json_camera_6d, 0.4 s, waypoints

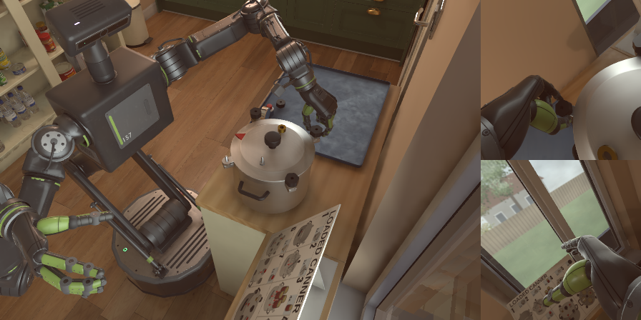R -217 131 538, 97 3 24, 18 60 -78, 96, tips 15 -12 123, 21 106 124, 4 106 125, -13 107 122, -28 104 102. L 217 -86 983, 4 63 77, -83 -40 38, 17, tips 16 -24 124, 15 -70 125, 7 -44 67, -10 -40 60, -21 -40 54. Base. Camera 898, -4 -64 -77
{"right": {"position": [-0.217, 0.131, 0.538], "rotation": [0.169, -0.798, -0.578, 0.177, 0.602, -0.779], "gripper": 0.096, "thumb": [0.015, -0.012, 0.123], "index": [0.021, 0.106, 0.124], "middle": [0.004, 0.106, 0.125], "ring": [-0.013, 0.107, 0.122], "little": [-0.028, 0.104, 0.102]}, "left": {"position": [0.217, -0.086, 0.983], "rotation": [-0.551, 0.662, -0.509, -0.834, -0.404, 0.376], "gripper": 0.017, "thumb": [0.016, -0.024, 0.124], "index": [0.015, -0.070, 0.125], "middle": [0.007, -0.044, 0.067], "ring": [-0.010, -0.040, 0.060], "little": [-0.021, -0.040, 0.054]}, "base": [0.000, 0.000, 0.000]}

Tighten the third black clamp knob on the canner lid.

{"right": {"position": [-0.217, 0.131, 0.538], "rotation": [0.169, -0.798, -0.579, 0.176, 0.602, -0.778], "gripper": 0.096, "thumb": [0.015, -0.012, 0.123], "index": [0.021, 0.106, 0.124], "middle": [0.004, 0.106, 0.125], "ring": [-0.013, 0.107, 0.122], "little": [-0.028, 0.104, 0.102]}, "left": {"position": [0.217, -0.086, 0.983], "rotation": [-0.974, 0.202, -0.108, -0.224, -0.748, 0.625], "gripper": 0.002, "thumb": [0.016, -0.036, 0.121], "index": [0.016, -0.058, 0.122], "middle": [0.007, -0.045, 0.063], "ring": [-0.010, -0.041, 0.057], "little": [-0.021, -0.041, 0.051]}, "base": [0.000, 0.000, 0.000]}
